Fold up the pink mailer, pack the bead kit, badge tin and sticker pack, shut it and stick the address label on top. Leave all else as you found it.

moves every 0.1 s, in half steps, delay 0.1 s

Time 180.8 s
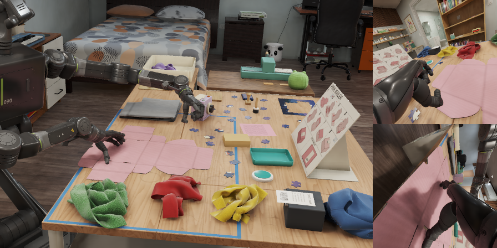C522 R437700654560580496513496599096t513463605i521630608m504630608r487631605l469625584e363657568 L513678692499585447441542569026t517482607i516424608m506457574r490459566l479461560e428642755

Ri507490506 L528574519530484501500
L519570512530484501500
L510562503528486501500
L506538499518490500500
L502514500
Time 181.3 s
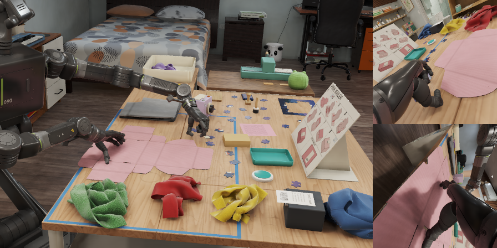C522 R437700654560580496513495599096t513463605i521629608m504630608r487631605l469625584e363657568 L520697697502595470432523569026t517482607i516424608m506457574r490459566l479461560e431644749

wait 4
L500500498
L500502498
L500502498
Ri507489505
Lt499500500
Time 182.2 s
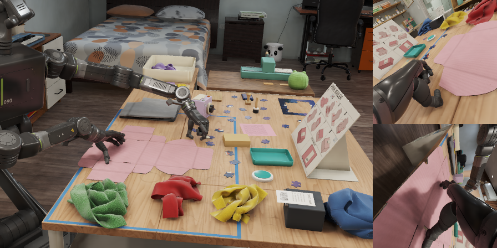C522 R437700654560580496513496599096t513463605i521629607m504630608r487631605l469625584e363657568 L520699697503596473430521569026t517482607i516424608m506457574r490459566l479461560e431644749

hold
L500502496506506499500e504492496
Ri507489507 L497504492512514497500
L497504488515520494500t499501500
Rt511510507i507489508 L496506486517522494500
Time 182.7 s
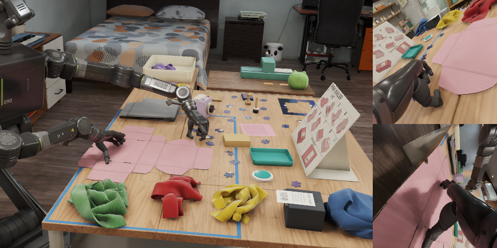C522 R437700654560580495514496599096t513463605i521630606m504630608r487631605l469625584e363657568 L520699697503598478435518574026t516482606i516424608m506457574r490459566l479461560e432643748

L496508484519522494500t500501500
L496508484520524496500
L496508484516518496500
L498506480t501500500
L498502484
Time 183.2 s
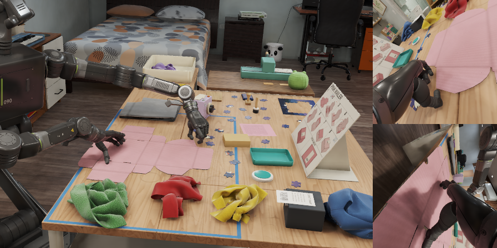C522 R437700654560580495514496599096t513463605i521630607m504630608r487631605l469625584e363657568 L519700694505600493450508586027t515483606i516424608m506457574r490459566l479461560e435642743

L499494490
L500490496t502499500
L502494502498500500500t503499500
L503500506t503499500
L500508504t503499500
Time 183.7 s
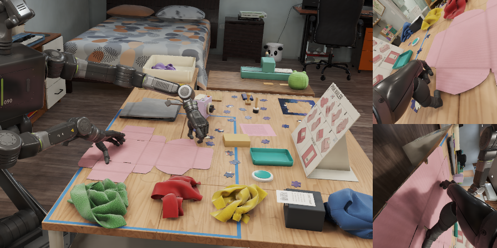C522 R437700654560580496513495599096t513463605i521629607m504630608r487631605l469625584e363657568 L519699694504600493451508587027t516482607i516424608m506457574r490459566l479461560e435641743

L500510496t501499500
L499506488t499500500
L498502484492500501500
Ri508489507 L498494486478500504500
L499488492468500506500
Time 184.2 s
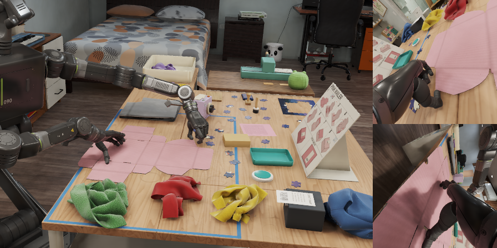C522 R437700654560580495514495599096t513463605i521629607m504630608r487631605l469625584e363657568 L518700693504599489450511586028t515483607i516424608m506457574r490459566l479461560e435642743

L501482494462500504500
L499476494464500504500t503498499
L497470494466500506500
L493464493468498506500t504498499
L487460491473498507500e490498517
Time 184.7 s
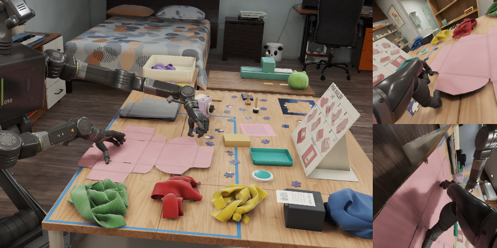C522 R437700654560580495514495599096t513463605i521629608m504630608r487631605l469625584e363657568 L518694692500592460449534579027t514482607i516424608m506457574r490459566l479461560e434646743

L483452492477496507500t505498499
L483446496483494506500t501500500
L479446496487494506500t499501500
L477444493493494505500
L479456490496496502500
